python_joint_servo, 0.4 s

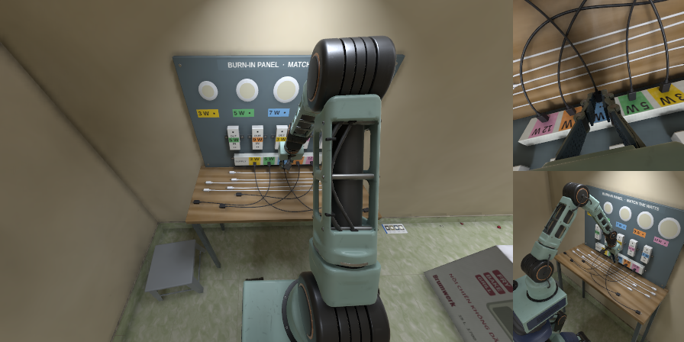R joints -1 35 -5 108 13 16 -14, 607 -20 82, 37 0 -93, 0 100 0, 16. Torso joints 307. Base. Camera 0 133 684, 69 -1 -72, -2 -100 0
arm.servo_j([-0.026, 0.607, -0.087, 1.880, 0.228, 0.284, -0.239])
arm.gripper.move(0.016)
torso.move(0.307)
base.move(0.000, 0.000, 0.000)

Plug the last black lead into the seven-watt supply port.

arm.servo_j([-0.028, 0.637, -0.091, 1.822, 0.226, 0.313, -0.233])
arm.gripper.move(0.008)
